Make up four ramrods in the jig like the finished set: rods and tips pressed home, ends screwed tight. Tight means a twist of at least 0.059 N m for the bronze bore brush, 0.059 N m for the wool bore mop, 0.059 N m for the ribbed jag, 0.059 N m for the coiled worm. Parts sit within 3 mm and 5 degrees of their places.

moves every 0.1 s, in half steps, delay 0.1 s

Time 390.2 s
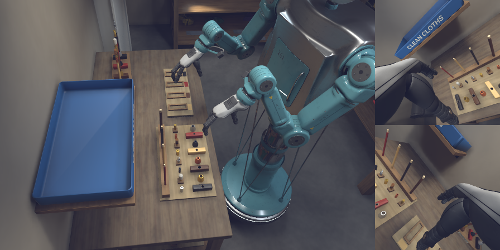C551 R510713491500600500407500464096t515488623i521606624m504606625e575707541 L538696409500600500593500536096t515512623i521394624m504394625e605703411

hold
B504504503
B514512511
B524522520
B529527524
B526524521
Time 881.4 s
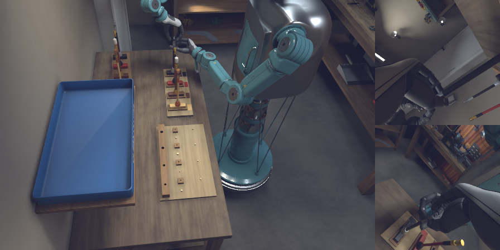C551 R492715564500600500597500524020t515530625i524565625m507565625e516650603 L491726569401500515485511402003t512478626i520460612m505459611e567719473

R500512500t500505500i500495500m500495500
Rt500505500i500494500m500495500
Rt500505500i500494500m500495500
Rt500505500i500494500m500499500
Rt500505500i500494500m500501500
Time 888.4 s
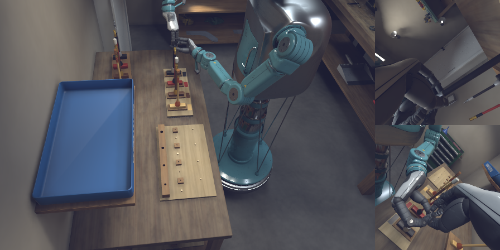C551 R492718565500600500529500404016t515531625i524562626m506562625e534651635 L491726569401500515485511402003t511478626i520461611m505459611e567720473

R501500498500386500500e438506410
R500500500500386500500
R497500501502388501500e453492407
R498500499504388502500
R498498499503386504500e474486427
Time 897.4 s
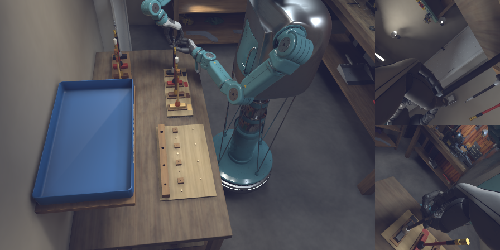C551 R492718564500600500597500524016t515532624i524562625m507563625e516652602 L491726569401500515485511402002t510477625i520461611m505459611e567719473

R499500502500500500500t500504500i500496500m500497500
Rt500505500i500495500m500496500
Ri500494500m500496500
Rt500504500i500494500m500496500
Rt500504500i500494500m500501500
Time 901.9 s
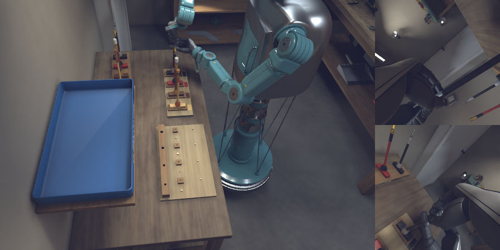C551 R492718564499600500463500593004t515536625i524552625m506558625e517646606 L491726569401500516484511402002t510477625i520461611m505459611e567719473

Rt500495499i500510500m500505500
Rt500495500m500503501
hold
Rt500499501i500502501
R500500500500476500500e504484506
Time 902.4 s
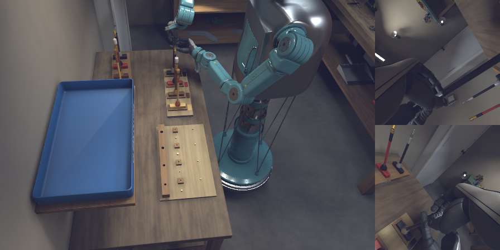C551 R492718564500600500463500593017t515530624i524562625m506562625e517646606 L491726569401500515485511402002t510477625i520461611m505459611e567719473

R500500500500432500500
R502500501500400500500
R503500504500390500500
R502500501498388499500
R502500501498388499500e562494594
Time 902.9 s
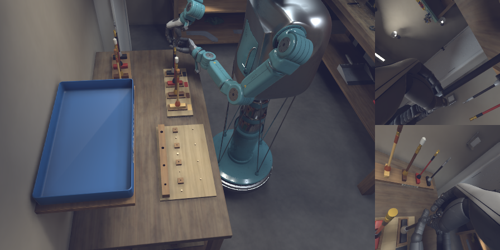C551 R492718564500600500410500544016t515531625i524562626m506562625e523642618 L491726569401500516484511402002t510477625i520461611m505459611e567720473

R502500501500388500500
R502500501500388500500
R499500502498398499500
R497500501498416499500e532484525
R497500501498430499500
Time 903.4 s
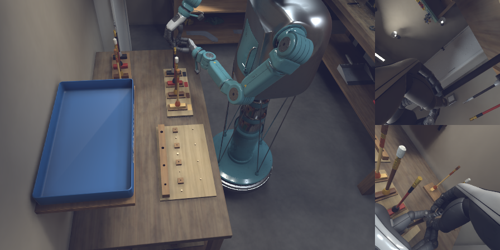C551 R493718564501600501414501449016t515531625i524562626m506562625e539641638 L491726569401500516484511402002t510477625i520461611m505459611e567719473

R499500502498436499500
R496498503499444502500
R495498502499448502500e496504498
R498500499500450500500e496538507
R500502500500450500500e496552509
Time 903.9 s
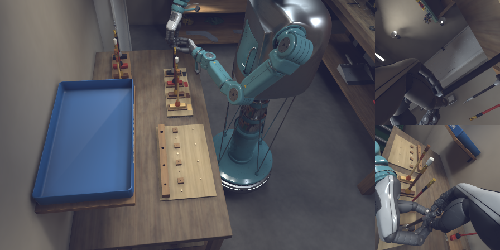C551 R492718564500600500452500412016t515531625i524562626m506562625e540636638 L491726569401500515485511402002t510477625i520461611m505459611e567720473

R502500501500438500500e491558500
R502500501500420500500e476564486
R500500500500404500500t500501500
R498500499500394500500
R498500499500388500500e438514427
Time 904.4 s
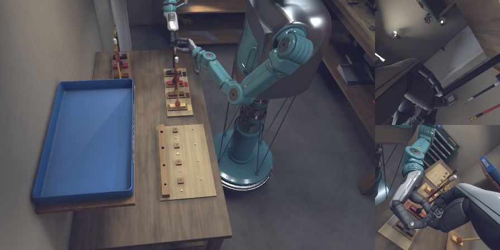C551 R492718565500600501520501402016t515531625i524562626m506562625e535651636 L491726569401500515485511402002t510477625i520461611m505459611e567720473

R498500499500386500500
R498500499500386500500e445504410
R500502500502386501500
R498500499501388503500e461488413
R498500499502388501500
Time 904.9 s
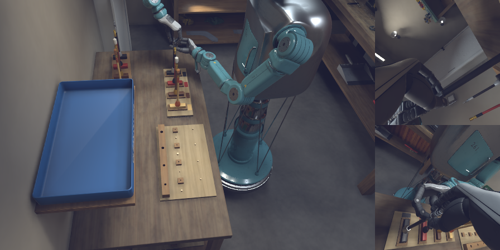C551 R492718564500600499595499468016t515532625i524562626m506562625e520654615 L491726569401500515485511402002t510477625i520461611m505459611e567719473

R497500501504400502500e481486439
R500500500502442501500
R499500502502480501500
R499500502
hold
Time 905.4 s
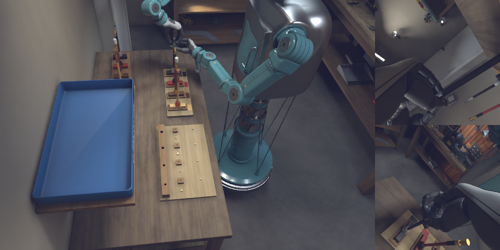C551 R492718564501600500597499525016t515532625i524562626m506562625e516652602 L491726569401500515485511402002t510477625i520461611m505459611e567719473

Rt500505500i500495500m501497501
Rt500506500i500494500m501496501
Rt500506500i500494500m500495500
Rt500506500i500494500m500494500
Rt500506499i500494499m500499499
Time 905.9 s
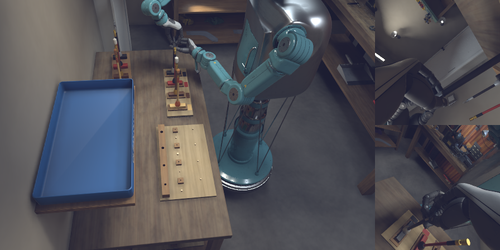C551 R492718564500600500597500525005t515537625i524556626m507559626e516652602 L491726569401500515485511402002t510477625i520461611m505459611e567719473

Rt500504499i500497499m500497499
Rt501509496i499497498m499495497
Rt501513495i498496498m499492496
R500502500500514500500
R500500500499556502500m500491497
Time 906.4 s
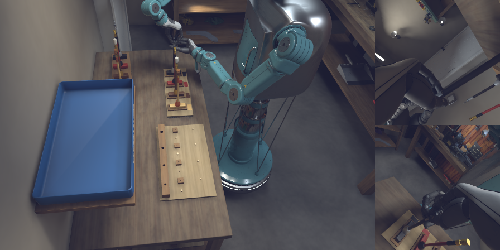C551 R492718564500600500597500524001t515540624i523553625m506558626e516652602 L491726569401500515485511402002t510477625i520461611m505459611e567719473

R499500502499594502500e520504559
R501500503500610500500m499490496
R502500501500612500500t502514495i499496499m499489495e537500583
R501500498500612500500t503516494i499495498m499488494
R500500500498612499500t503517494m499488494e554490588
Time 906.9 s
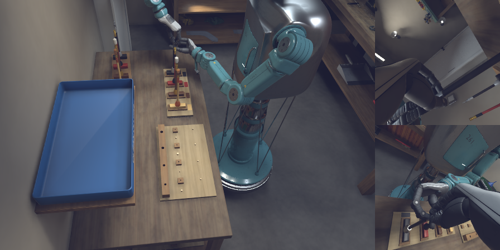C551 R492718565500600501580501440001t515540624i523552625m507559626e521653617 L491726568401500516485511402002t510477625i520461611m505459611e567720473

R499500502497614501500
R500500500499610502500m499487493
R500500500500602500500t501515494e555476559
R498500499500594500500t501514494i500498499e542460537 Le496500498
R498500499499582502500t501515494i500499500m499485493
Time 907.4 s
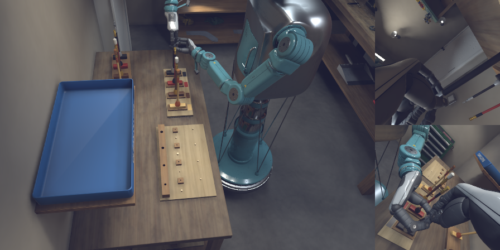C551 R493718565501600501493501400000t515542624i523549623m507560626e536649637 L491726568401500516484511402002t510477625i520461611m505459611e567719473

R498500499499568502500t502515494i500501501
R497500501500560500500
R498500499502560501500e509502509
R498502499502564501500e508532511 Le502502501
R497502501502570501500e504544509
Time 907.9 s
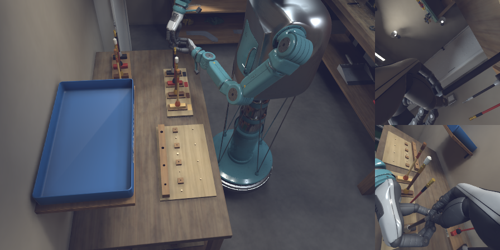C551 R493718564501600500437500422000t515541624i523548624m508560626e542643641 L491726568401500516485511402002t510477625i520461611m505459611e566719473

R495500502502574501500e494550499
R495500502502588501500
R495500502502604501500t502515494i499497498m497484492
R495500502502612501500
R495500502502614501500e426508416
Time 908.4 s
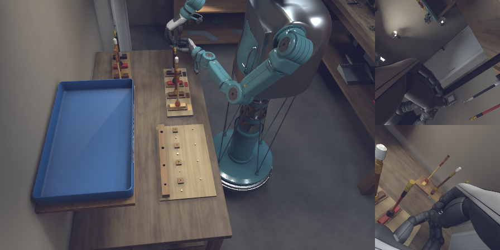C551 R493718564501600499400501491000t515541624i522548623m506559626e537653638 L491726569401500516484511402002t510477625i520461611m505459611e567719473

R495500502503616499500m500487493e427500405
R496500503504616500500e436500401
R496502503504614500500i500501501e447480404
R498502504503610499500e459456403
R500500504504578497500e477462439
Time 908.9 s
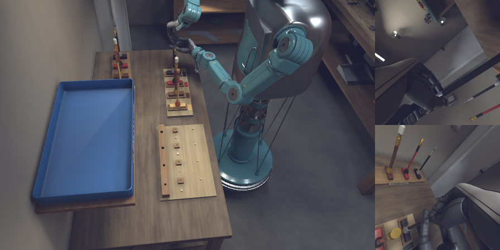C551 R492718563500600498442501581000t513540624i521544622m507558626e520653615 L491726569401500516484511402002t510477625i520461611m505458611e567719473

R500500504503534499500t506517494i501502501
R500500504503508499500
hold
Rt507515495i500501500m499489494
Rt503506498m499495498
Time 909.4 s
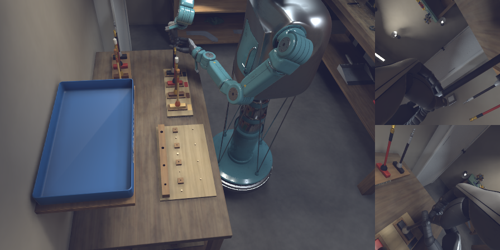C551 R492718564499600499464501593000t511540624i522544622m507558626e517648607 L491726569401500516484511402002t510477625i520461611m505458611e567719473

Rt500499500m500501500e499486493
Rt500499500
Rt500499500i500503501m500502500
Rt501499500i501504501m500503500
Rt501496500i501507501m500505500
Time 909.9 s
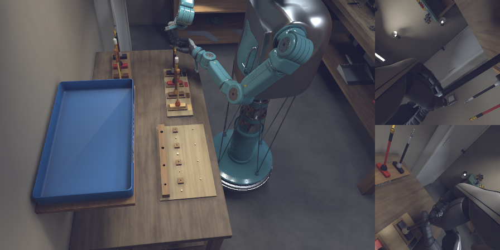C551 R492718564499600499464501593001t510536624i521545622m507559626e517646606 L491726569401500516484511402001t509476625i520461611m505458611e567719473

Rt504491500i502518503m500510500
Rt505491500i503522503m500510500
Rt503495500i501517502m500509500
Ri500505501
Rm499503500
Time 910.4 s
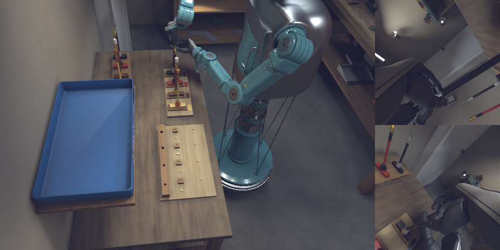C551 R492718564500600500464500593027t515528624i524568625m507570625e517646606 L491726569401500515485511402001t509476625i520461611m505459611e567719473

R500500500500496500500t500501500i500497500m499501500
R500500500500464500500e507480517
R502500501500422500500i500499500m500499500
R502500501500398500500
R502500501500392500500m501496500
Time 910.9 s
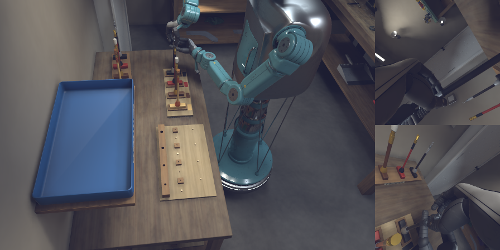C551 R492718564500600500432500573025t515528624i524565625m506571625e519643610 L491726568401500516485511402001t509476625i520461611m505459611e567720473

R502500501500392500500m500495500
R502500501498392499500e562494591
R502500501498392499500
R499498502500396500500
R497498501499428502500
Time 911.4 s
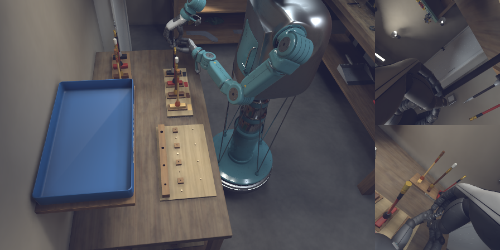C551 R493718564501600501402501482022t515528624i524565625m506566625e533641632 L491726569401500516484511402001t509476625i520461611m505459611e567719473

R497498501
hold
hold
R501500498t500501500i500499500e501508503
R504502497t500505500i500496500m500496500e499512502
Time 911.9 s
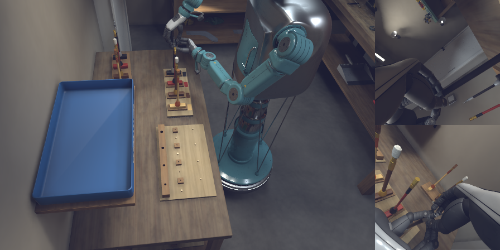C551 R493718564500600500408500461022t515528624i524565625m506566625e538642638 L491726569401500516485511402001t509476625i520461611m505459611e567719473

R504502497i500496500e499508502
Rt500505500i500495500m500496500
Rt500505500i500495500m500496500
Rt500504500i500495500m500496500
Rt500505500i500495500m500496500
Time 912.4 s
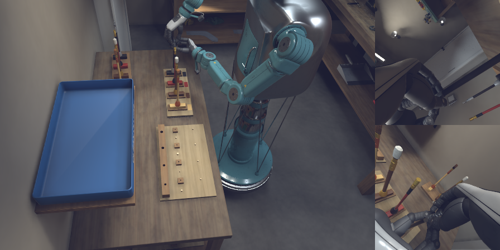C551 R493718564500600500408500461009t515535625i524558625m506559625e538643638 L491726569401500515485511402001t509476625i520461611m505459611e567719473

Rt500499500i500495500m500496500
R500500500500498500500i500495500m500496501
Ri500495500m500496501
Rm500495500
R500500500500508500500t501505499i499498499m500498499
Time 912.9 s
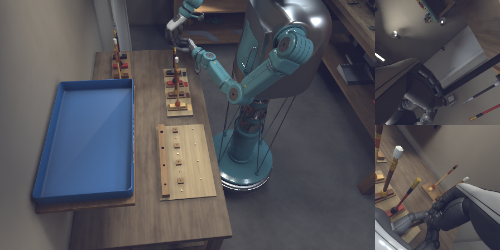C551 R493718564500600500408500460004t515534625i524552626m506555626e538643638 L491726569401500516484511402001t509476625i520461611m505459611e567719473

R500500500501546498500t501512497i498496498m500497497
R500502500501584498500t502518494i498494497m500494496e450506448
R499500497500604500500t502515495
R499500497501608503500t503515495m499491496e433504415
R498500499502610501500t504515495m499490495
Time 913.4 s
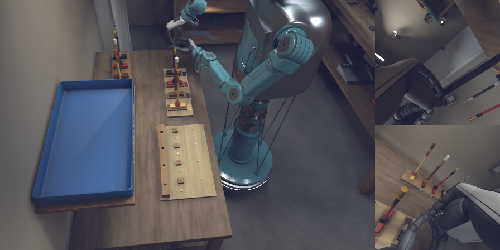C551 R493718563501600500402501521000t513537624i523549625m507556626e530645629 L491726569401500515485511402001t509476625i520461611m505459611e567719473

R498500499500610500500t505515495i499495498m499489495e450514412
R500500500500608500500t506512496i499498499m499490495
R500500500502600501500t508514495m499489494e472504432
R500500500501564498500t509515495m499488494
R500498500500524500500i500499500e495490479
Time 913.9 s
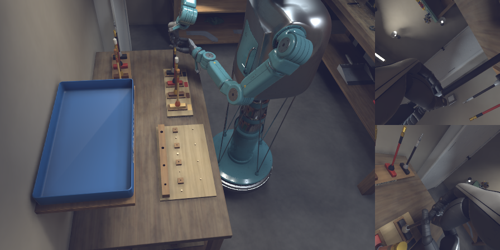C551 R493718563500600500462500592000t510539623i522546623m506557626e517647606 L491726569401500516485511402001t509476625i520461611m505459611e567720473

Rt509509498i501502501m499489495
R499500502500500500500
Rt507510497i500501501m499488494
Rt504508497i500501500m500491495
Rt501503499i500501500m501497499
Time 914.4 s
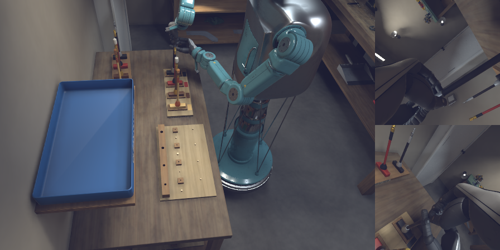C551 R493718563500600500463500593000t514539624i523546624m505555626e517646606 L491726569401500516485511402001t509476625i520461611m505458612e567719473

R499498502t499500500m501501500
Rt500499500i500502500m500502500
Rt500498500i500503500m500502500
Rt501498500i501504501m500503500
Rt501494500i501509501m500506500
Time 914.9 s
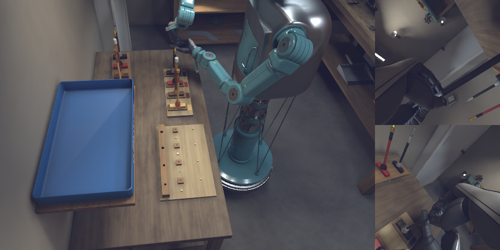C551 R493718564500600500463500593001t512537624i523548623m506558626e517646606 L491726569401500516485511402001t509476625i520461611m505458612e567719473

Rt502489500i502517501m500511499
Rt502491500i501521501m500508499
Rt501496500i500513501m501504499
Ri499503501m501499500
hold
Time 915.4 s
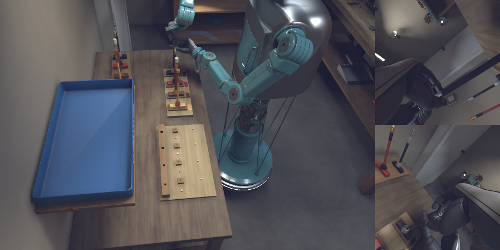C551 R493718564500600500463500593026t515527624i524569625m506568625e517646606 L491726569401500515485511402001t509476625i520461611m505459611e567720473

hold
Ri500499500
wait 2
Lt506517499i500502502m500503497
Lt510526499i499504500m500504495
Lt510526499i499504500m501504494
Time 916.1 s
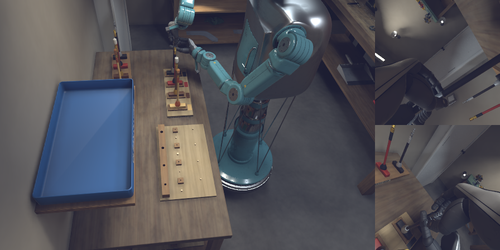C551 R493718564500600500463500593024t515528624i524566625m507566625e517646606 L491726569401500515485511402006t512483625i520463611m505460610e567720473

Lt507519499i499500500m501501498
Rm500501500 Lt498511499i500498501m500499502
Lt494505499m500498503
Lt494501499i501498500
Lm500499501
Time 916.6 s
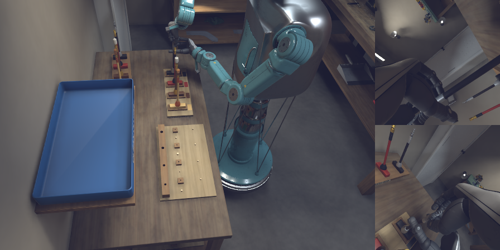C551 R493718564500600500463500593024t515528624i524566625m507566625e517646606 L491726569401500515485511402030t515507624i520463612m505461609e567720473

hold
hold
R500502500500454500500t500498500i500501500m499503500 Lt501500500e493496496
R500502500500408500500m499503501 L503500499
R502500501500390500500 Lt502499500e487494494
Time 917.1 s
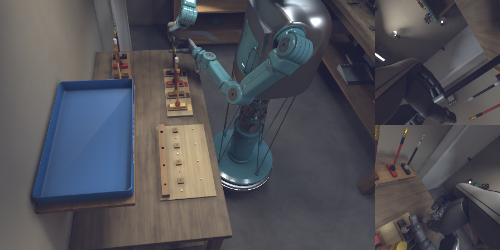C551 R493718563500600500443500582025t515527624i524567625m506567625e518646608 L491726569401500515485511402031t514507623i520462612m505460609e567719473

R502500501498388499500e545480585
R500498500498388499500m501499499 Lt502498501e486492493
R500498500498388499500m501499499 Lt502499501
R500500500500388500500e569498586 Lt501499501
R501502503500392500500 L502500501t498499500
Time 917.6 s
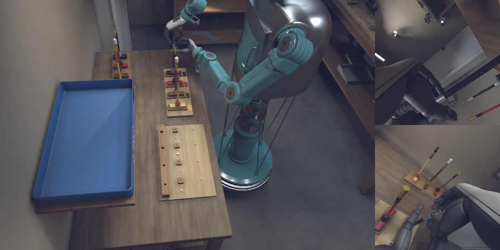C551 R493718563501600500400501493027t515526624i524567625m507568625e530642630 L492726568401500515485511402029t517505624i520462612m505460609e564718471

R499500502498408499500e542484537
R497498501498424499500e521466511 Le495496497
R498498499498432499500
R497500501498440499500
R495498502499448502500e496486491
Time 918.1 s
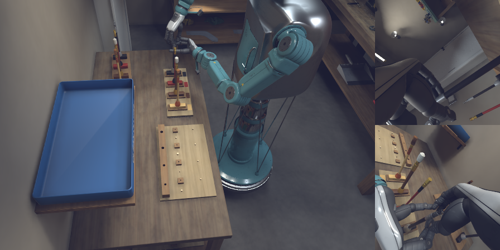C551 R493718564501600501433501425027t515526624i524567625m507568625e539636638 L492726569401500515485511402028t514504624i520462612m505460609e563717471

R496498500499452502500e499520506
R498502499500452500500e499552515
R500502500500450500500
R499500502500436500500e492564503
R500500500500418500500t499499501
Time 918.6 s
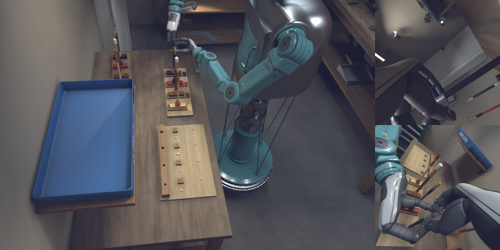C551 R493718564500600501474501404026t516526624i524567625m507568625e539641638 L492726569401500515485511402028t514504624i520462612m505460610e563717471

R500502500498406499500
R498500499500394500500
R499500497499388502500
R499500497500386500500e442508415
R498500499500408500500
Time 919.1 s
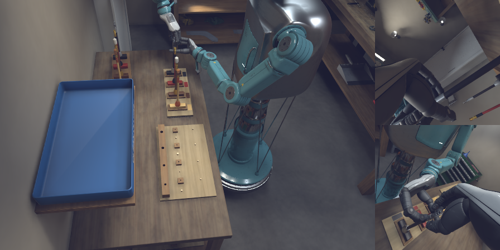C551 R492718564500600500561500421028t515525625i524567625m507568625e528652627 L492726569401500515485511402028t514504624i520462612m505460610e563718471

R498500499502452501500
R499502502502486501500
hold
R500500500
Lt500499500
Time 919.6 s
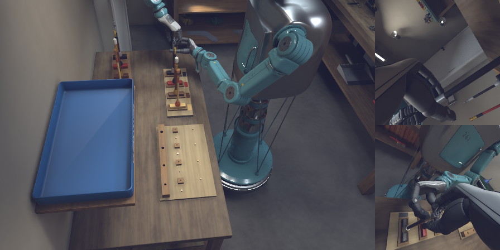C551 R492718564500600500583500444028t515525625i524567625m507568625e522653617 L492726569401500515485511402028t514504624i520462612m505460610e563718471

Lt501484501
Lt500470501
Lt498475501
Lt499478499
Lt500478497
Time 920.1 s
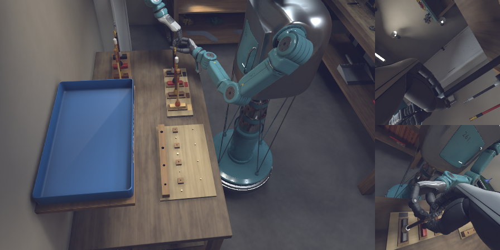C551 R492718563500600500583500444028t515525625i524567625m507568625e521653617 L492726569401500515485511402007t514482626i520461612m505459610e563718471

Lt499476496i500502500m500503499
Li500505498m500506497
Lt498478495i500508495m499509494
Li499511492m499510492
Li498512490m499510490
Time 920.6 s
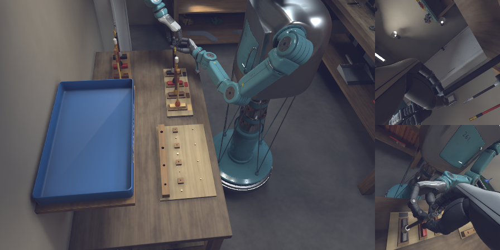C551 R492718563500600500583500444028t515525625i524567625m507568625e522653617 L492726569401500515485511402004t512477626i520459614m505458612e563718471

hold
hold
hold
R501500503t500504499i500499500m500499500
R503500504t500507499i500496500m500496500
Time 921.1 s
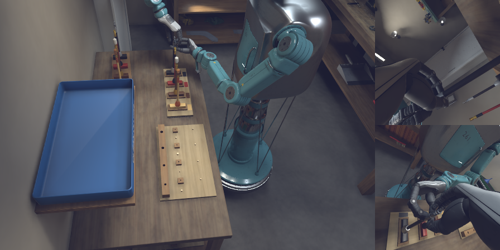C551 R492718563500600500583500444028t515525625i524567625m507568625e521653617 L492726569401500515485511402004t511479626i520461612m505459610e563718471

R503500504
Rt500504500i500495500m500496500
Rt500503500i500495500m500496500
Rt500503500i500495500m500496500
Rt500503500i500495500m500496500
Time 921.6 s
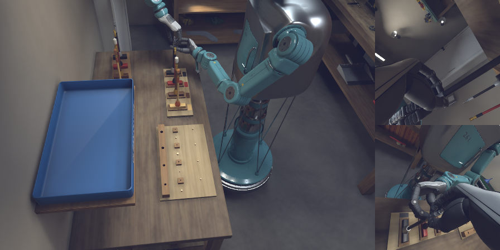C551 R492718564500600500583500444014t515533624i524561625m507562625e522653618 L492726569401500515485511402004t511479626i520461612m505459610e563718471

Rt500503500i500495500m500496500
Rt500503500i500495500m500496500
Rt500504500i500495500m500495500
Rt500504500i500494500m499500500
Rt500500499i500498500m500499500
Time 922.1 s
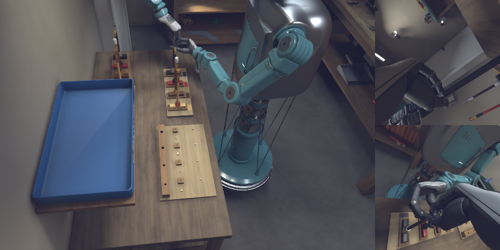C551 R493718564500600500583500444004t515537624i524554626m507557626e522653618 L492726569401500515485511402004t511479626i520461612m505459610e563718471

Rt501506498i499496498m500496498
Rt501512496i498495497m500493497
hold
Ri498495498
Rm499493497
hold
R500500500500504500500i499494498
R500500500500532500500
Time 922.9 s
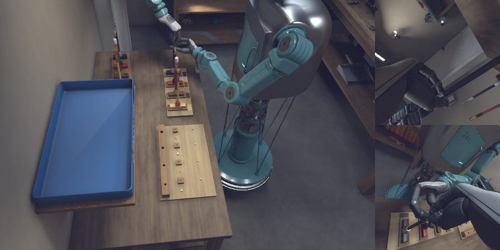C551 R493718564500600500583500444002t515538624i523553625m506557625e522653618 L492726569401500515485511402004t511479626i520461612m505459610e563718471

R498500499502562501500
R499500502500576500500e539490560
R499500502500578500500t502512496m500492496
R500500500500578500500t503513495i498494497m500491495
R500500500499572502500t504514494m499489495
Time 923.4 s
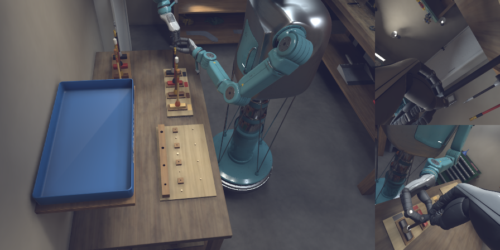C551 R492718564500600501544500410000t513540623i524551625m506557626e529652629 L492726569401500516485511402004t511479626i520461612m505459610e563718471

R499498502497546501500t505512495i499496498m499489495e528490530
R498498499498518499500t506514495m499488494
R498500499
hold
hold
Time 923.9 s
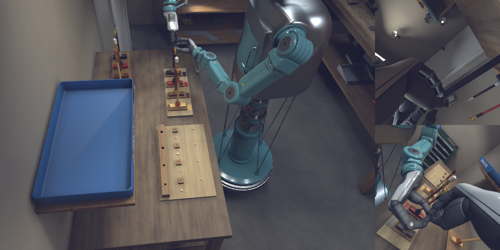C551 R493718564501600499510499401000t512541623i524550624m507558626e535650636 L492726568401500516484511402004t511480626i520462612m505459609e563717471

R499500502502534501500t507516494i498495498m499486493
R499500502502568501500t507517493i498494498
R501500503502576501500t508517493m498484492e529468526
R501500503500570500500
R497498501500556500500t510517493i498496498
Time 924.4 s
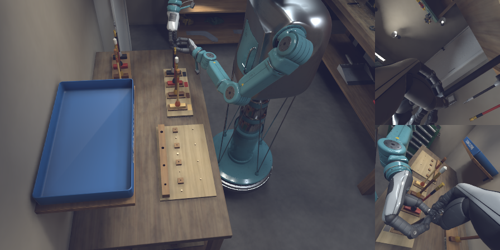C551 R493718564500600500474501404000t511541623i524548624m508559626e540647640 L492726569401500516484511402004t511480626i520462612m505459610e563717471

R497498501500530500500
hold
hold
R500500500t508514495i499497499m500486493
R501500498t503506498i500499499m500494497
